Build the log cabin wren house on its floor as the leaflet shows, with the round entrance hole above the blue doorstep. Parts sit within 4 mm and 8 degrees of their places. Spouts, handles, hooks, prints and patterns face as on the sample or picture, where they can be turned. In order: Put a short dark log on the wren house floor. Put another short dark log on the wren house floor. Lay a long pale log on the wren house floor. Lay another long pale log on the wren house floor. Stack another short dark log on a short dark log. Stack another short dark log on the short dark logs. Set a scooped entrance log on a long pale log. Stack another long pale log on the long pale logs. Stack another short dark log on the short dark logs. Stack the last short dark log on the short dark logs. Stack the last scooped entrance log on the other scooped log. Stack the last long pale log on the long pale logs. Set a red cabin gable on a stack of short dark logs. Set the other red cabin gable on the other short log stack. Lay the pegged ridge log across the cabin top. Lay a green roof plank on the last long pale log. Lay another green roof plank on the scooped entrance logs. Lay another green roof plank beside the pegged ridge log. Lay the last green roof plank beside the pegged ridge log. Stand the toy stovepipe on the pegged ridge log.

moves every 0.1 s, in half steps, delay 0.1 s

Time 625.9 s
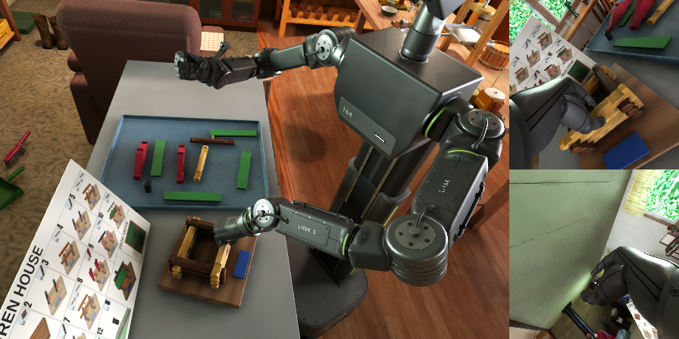C546 R476600420526458413406469487018t513518605i513561606m505536562r492534555l482533550e529650519 L502694365496600495597502476008t513474604i513446605m506462553r491464547l482465543e582619322

L500502503499500499500t500501500i500499500
Lt500501500i500499500
L500502503t500502500i500498500
Lt500503500i500498500
Lt500504500i500496500
Lt500504500m500501503r500501502l500500501
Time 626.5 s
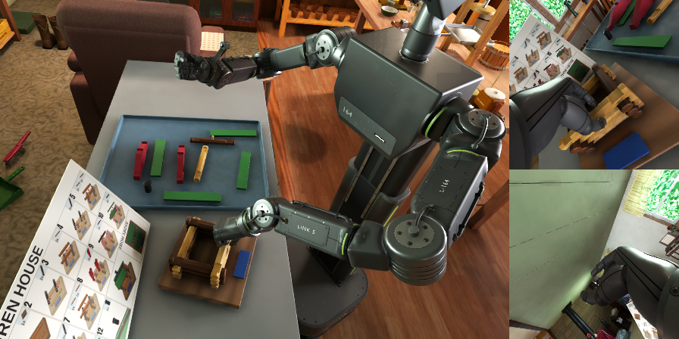C546 R476600420526458413406469487018t513518605i513561606m505536562r492534555l482533550e529650519 L502694365497600495597502476011t513477604i513444605m506462553r491464547l482465543e581619322

Lm500500505r500501503l500501503
Lm500500505r500502506l500502505
Lm500500505
Lt499501500m500501504r500500503l500500503
Lm500501504r500500502l500500502
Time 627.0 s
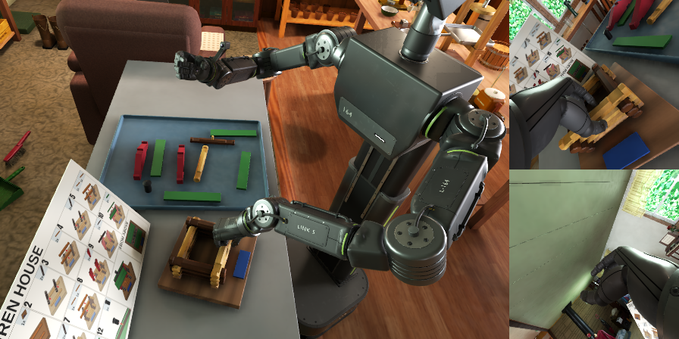C546 R476600420526458413406469486018t513518605i513561606m505536562r492534555l482533550e529650519 L502694365497600494597502476016t513481604i513441605m506463558r492466552l482467547e581619322

Lr500500502l501500501
Ll501500501
Ll501500501
Lr500500501
R501504504t500501500i500499500 L501500504l500500501
R497510500501502499500 L501490504
R493522496507502499500 L503478503
R487536487514504497500t499500500 L507458501500502500500
